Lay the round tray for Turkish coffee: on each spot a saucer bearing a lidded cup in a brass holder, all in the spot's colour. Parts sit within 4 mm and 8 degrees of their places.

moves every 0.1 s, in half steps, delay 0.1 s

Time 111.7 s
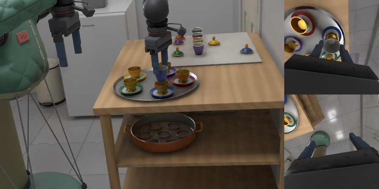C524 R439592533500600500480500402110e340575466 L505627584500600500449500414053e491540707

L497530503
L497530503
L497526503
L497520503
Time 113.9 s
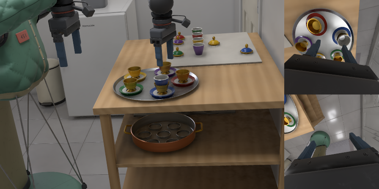C524 R439593533500600500480500402110e340574466 L511622598500600500449500414070e492538718

L539504595e501516570
L539506595500500500500e498516570
L539506598e495518570
L536504596e493518566
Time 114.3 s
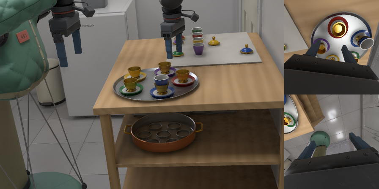C524 R439593533500600500480500402110e340575466 L521624619500600500449500414070e491539737

L538506597e493520563
L539506598e490518564
L539508598e488520562
L539506595e488522557
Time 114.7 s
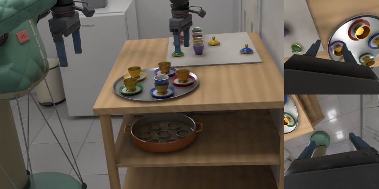C524 R439592533500600500480500402110e340575466 L530626640500600500449500414070e488542755

L539506598e486524558
L539506595e486522553
L541506599e484520552
L538506597e484522549
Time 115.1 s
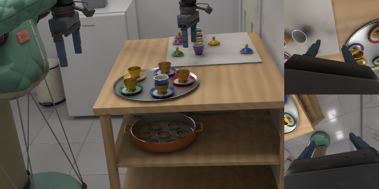C524 R439593533500600500480500402110e340575466 L540628661500600500449500414070e484545770

L537508594e485522544
L535512590e486524540
L528514574e492520527
L520516552
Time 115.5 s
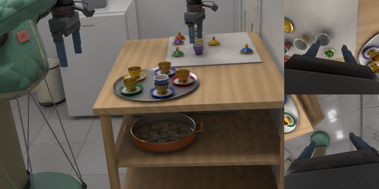C524 R439592533500600500480500402110e339575466 L549631682500600500449500414070e478550785

L512512530
hold
hold
hold
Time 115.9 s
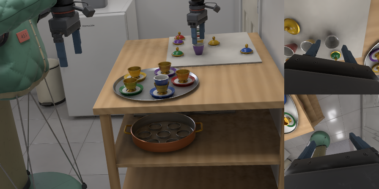C524 R439593533500600500480500402110e339575466 L551633686500600500449500414070e478551786

hold
L497514503
L497528503
L499532502
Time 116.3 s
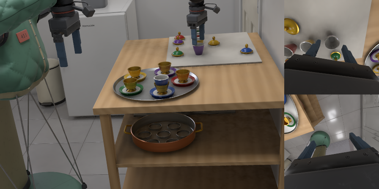C524 R439593533500600500480500402110e339575466 L551635686500600500449500414070e478552786

L499522502
L497510500
hold
L497498503
